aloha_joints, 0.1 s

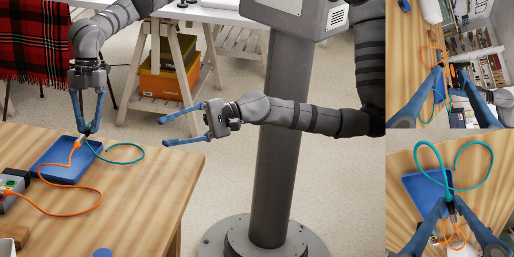R joints 63 22 -58 61 -145 94 152, 707 -148 846, 20 22 -96, -52 85 9, 17. L joints 16 30 -38 109 -2 -29 -65, 635 93 916, 90 -42 -13, -8 -45 89, 40. Camera 1504 1046 1689, -61 -60 -51, -72 70 4
[0.286, 0.531, -0.664, 1.894, -0.035, -0.510, -1.137, 0.32, 1.100, 0.379, -1.013, 1.071, -2.531, 1.642, 2.653, 0.14]

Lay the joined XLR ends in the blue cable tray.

[0.286, 0.531, -0.664, 1.894, -0.035, -0.509, -1.137, 0.32, 1.100, 0.370, -1.045, 0.966, -2.569, 1.594, 2.624, 0.00]
